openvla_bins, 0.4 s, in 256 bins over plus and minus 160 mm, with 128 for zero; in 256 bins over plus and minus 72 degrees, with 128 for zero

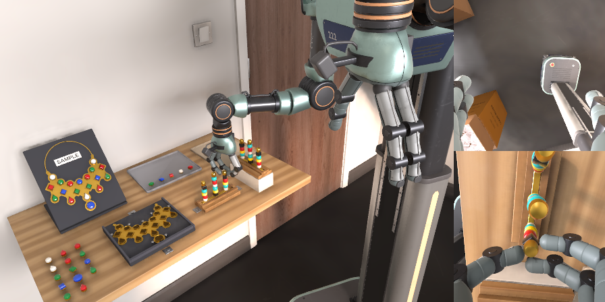R -2 76 1207, 8 87 49, -74 -28 61, 7, tips 0 -14 130, 12 19 132, -12 3 128. L 181 -10 485, 8 87 49, -29 -45 84, 126, tips 0 75 145, 12 -74 147, -12 -74 147. Base. Camera 739, -8 -87 -49

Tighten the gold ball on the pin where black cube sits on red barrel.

128 128 128 128 128 128 30 128 128 128 128 124 128 128 133 129 128 128 128 128 128 128 255 128 128 128 128 128 128 128 128 128 128 128 128
